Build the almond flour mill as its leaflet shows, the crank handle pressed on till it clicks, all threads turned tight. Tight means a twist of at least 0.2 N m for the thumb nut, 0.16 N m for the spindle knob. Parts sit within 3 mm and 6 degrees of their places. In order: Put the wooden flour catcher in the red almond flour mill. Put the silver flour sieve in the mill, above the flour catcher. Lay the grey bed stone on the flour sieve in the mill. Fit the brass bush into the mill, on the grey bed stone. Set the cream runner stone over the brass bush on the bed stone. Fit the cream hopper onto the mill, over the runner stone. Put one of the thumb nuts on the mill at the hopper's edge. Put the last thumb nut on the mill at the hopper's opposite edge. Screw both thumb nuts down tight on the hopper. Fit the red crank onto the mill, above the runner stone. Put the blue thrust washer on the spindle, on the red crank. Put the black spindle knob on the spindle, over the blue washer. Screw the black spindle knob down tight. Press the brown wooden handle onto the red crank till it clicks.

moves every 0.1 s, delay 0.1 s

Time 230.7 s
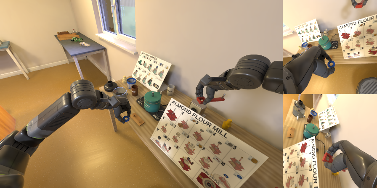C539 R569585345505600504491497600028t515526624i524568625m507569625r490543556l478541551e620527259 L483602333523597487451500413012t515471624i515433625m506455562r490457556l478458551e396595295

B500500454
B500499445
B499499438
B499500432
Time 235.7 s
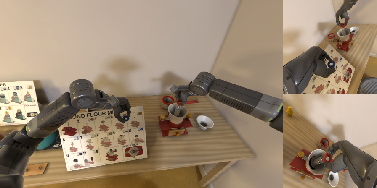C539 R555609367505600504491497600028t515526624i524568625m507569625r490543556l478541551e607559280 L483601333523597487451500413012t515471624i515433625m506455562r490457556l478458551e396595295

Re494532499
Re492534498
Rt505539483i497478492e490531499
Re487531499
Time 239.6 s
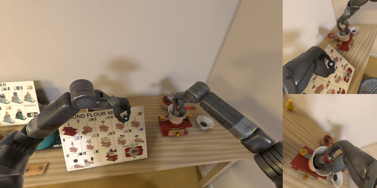C539 R555621368507600502492498600033t515523624i524571625m507571626r490543556l478541551e598587278 L483601333523597487451500413012t515471624i515433625m507455562r490457556l478458551e396595295

Rt500494500i500506500r500499502l501498503
Rt500496500i500504500r500498506l501498505
Rt500499500i499500500r500499504
Rr500499506 L502499499
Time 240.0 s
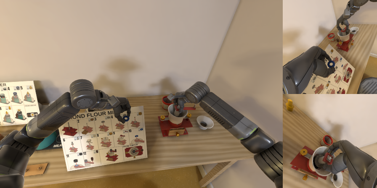C539 R555621368507600502492498600043t515518625i524576625m507575626r490542559l479539554e598587278 L483601333523597487451500413012t515471624i515433625m507455562r490457556l478458551e396595295

Ri500499500r500499505l500500502 L508500503
Rt500501500r500499503 L517501509499501499500
Rr500500502l500500502 L532504519499503498500
R501498499 L546506527498504497500
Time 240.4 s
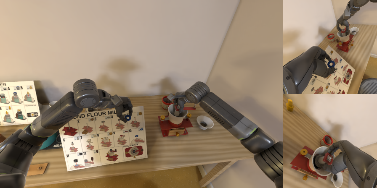C539 R555621368507600502492498600043t515518624i524575625m507576626r490540565l478539557e599587279 L486602335523596486451500413012t515471624i515433625m507455562r490457556l478458551e399596298

R501491499l500500502 L555508532498504496500
R501483498 L559508535498504496500
R503474494500500501500 L560508535498504496500
R507471487500501502500 L560508535499504496500
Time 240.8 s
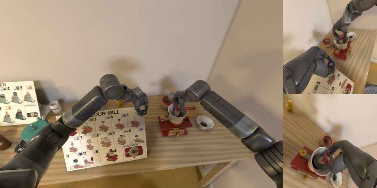C539 R554618367507600502492498600042t515518625i524575625m507576626r490540566l478539559e598586279 L507605347527595481445499416012t515471624i515433625m507455562r490457556l478458551e418599307

R516476469500501504500 L561508535499504496500
R524485452499502507500 L560508536499504496500
R531490441499502509500 L559508535498504496500
R532491440499502509500 L553508531499503496500
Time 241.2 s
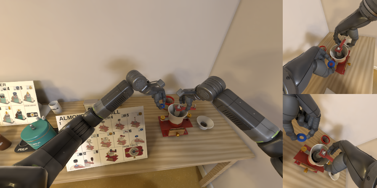C539 R560609356501600502494498600042t515518625i524575625m507576626r490540566l478539560e608585271 L531609361530593476440499420012t515471624i515433625m507455562r490457556l478458551e442597315

R531491440498501509500e541496444 L539505523500502497500
R529491440498501509500 L524503515500501498500
R529490440498502509500 L510500507
R529490440498502509500
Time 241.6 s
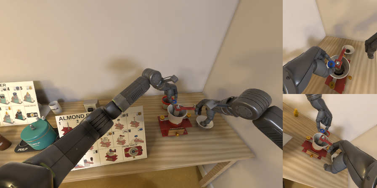C539 R571606333489599502496498600042t515518625i524575625m507576626r490540566l478539560e623584249 L548611371532591473437499423012t515471624i515433625m507455562r490457556l478458551e458590317

R528491443498502508500 L498498500
R525492449498501508500 L498499500
R518494462499501506500 L498500500500500499500
R511495476499501504500
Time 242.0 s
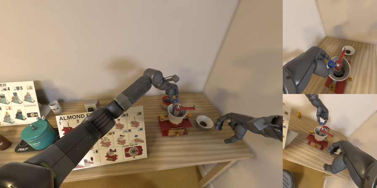C539 R582602310478597500499499600042t515518625i524575625m507576626r490540566l478539560e634573220 L549611372532591473437500423012t515471624i515433625m507455562r490457556l478458551e460590318

R504498489
hold
R499499499 L499499500
hold
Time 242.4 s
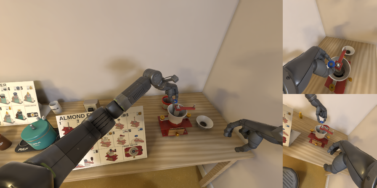C539 R585601304474597500500500600042t515518625i524575625m507576626r490540566l478539560e635566211 L549612372533591473437500423012t515471624i515433625m507455562r490457556l478458551e459590318

hold
hold
hold
hold
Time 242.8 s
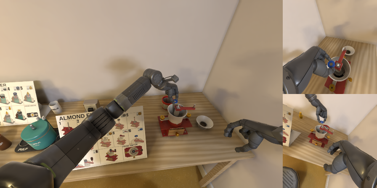C539 R585601304474597500500500600042t515518625i524575625m507576626r490540566l478539560e635565211 L549612372533591473437500423012t515471624i515433625m507455562r490457556l478458551e459590318

hold
R498500500 L498498500
L497498500
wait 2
L499499499
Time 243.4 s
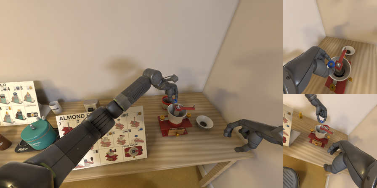C539 R585602304474597500500500600042t515518625i524575625m507576626r490540566l478539560e635566211 L548611372533591473437500423012t515471624i515433625m507455562r490457556l478458551e459590318

hold
L502500497
L507500493
L511503489
L513507488501500500500
L510510491t501489497
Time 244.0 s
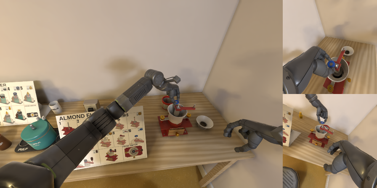C539 R585602304474597500500500600042t515518625i524575625m507576626r490540566l478539560e635566211 L551612370533591473437500423012t515471624i515433625m507455562r490457556l478458551e461591317

L505510495
R498498500 L500509499
L498509499
L498506499
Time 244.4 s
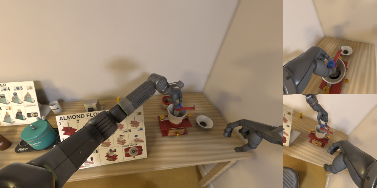C539 R585602304474597500500500600042t515518625i524575625m507576626r490540566l478539560e635566211 L554617368533591474437501423012t515471624i515433625m507455562r490457556l478458551e462593316

hold
hold
hold
Rt500499500i500502500m500499499
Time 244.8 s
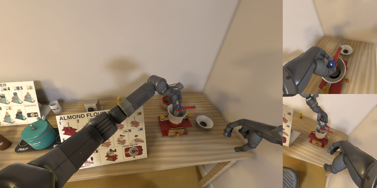C539 R585601304474597500500500600042t515518625i524575625m507576626r490540566l478539560e635566211 L554618368533591474437501423012t516471624i515433625m507455562r490457556l478458551e462594316

Rt500493501i498509502m499490495
Rt500482501i495520501m498477480
Rt500475499i493524499m499471461
Rt500478497i494519496m501481457
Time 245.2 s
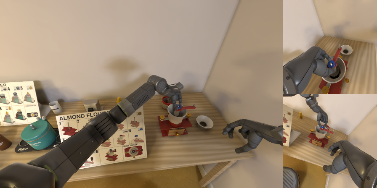C539 R585601304474597500500500600049t515510626i522586627m505563618r490540566l478539560e635566211 L554618368533591474437500423012t516471624i515433625m507455562r490457556l478458551e462594316

Ri496510497m501494474
Rt500494499m501499490
Rm500500497
hold
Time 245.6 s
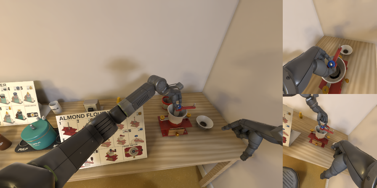C539 R585601304474597500500500600071t515489623i515604624m506544577r490540566l478539560e635566211 L554618368533591474437500423012t516471624i515433625m507455562r490457556l478458551e462594316

hold
hold
Rt500510501i500495501 Lt500495499i501505499
Rt500516501i500489501 Lt501500500i500501500
Rt500515501i500488501 Lt500501500i500499500
